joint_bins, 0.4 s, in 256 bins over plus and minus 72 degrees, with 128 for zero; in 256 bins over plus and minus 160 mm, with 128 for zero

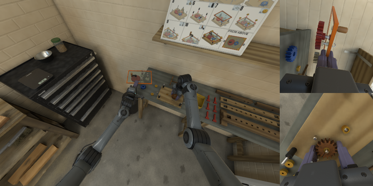R joints 44 3 9 56 -24 -101 -100, 653 -299 32, 0 0 -100, 91 41 0, 52. L joints 27 4 -36 70 13 -5 108, 735 24 114, 95 -30 0, 0 0 100, 6. Torso joints 666. Base. Head 0 56. Camera 231 0 707, 56 0 -83, 0 -100 0

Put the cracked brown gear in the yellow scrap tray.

129 127 129 130 128 125 128 109 128 128 128 128 128 128 128 0 128 128 128 128 128 128
